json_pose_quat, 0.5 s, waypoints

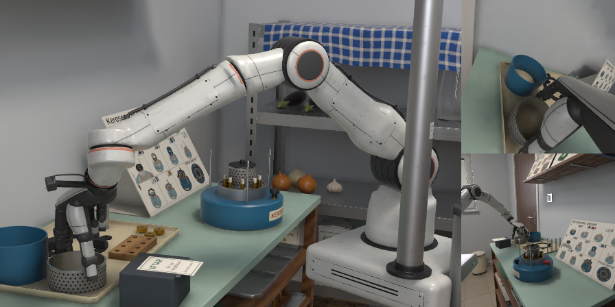R 450 598 59, 1 -1 -100, 97 -23 1, 135, tips 22 -13 176, 33 140 180, 9 146 178, -14 57 94, -31 56 84. Base. Camera -789 1433 607, 68 -70 -21, -72 -70 2
{"arm": {"position": [0.450, 0.598, 0.059], "rotation": [0.006, 0.783, 0.622, 0.000], "gripper": 0.135, "thumb": [0.022, -0.013, 0.176], "index": [0.033, 0.140, 0.180], "middle": [0.009, 0.146, 0.178], "ring": [-0.014, 0.057, 0.094], "little": [-0.031, 0.056, 0.084]}, "base": [0.000, 0.000, 0.000]}

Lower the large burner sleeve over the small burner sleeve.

{"arm": {"position": [0.449, 0.599, 0.057], "rotation": [0.006, 0.785, 0.619, 0.000], "gripper": 0.116, "thumb": [0.021, 0.002, 0.177], "index": [0.034, 0.138, 0.178], "middle": [0.009, 0.135, 0.178], "ring": [-0.015, 0.057, 0.093], "little": [-0.030, 0.055, 0.084]}}
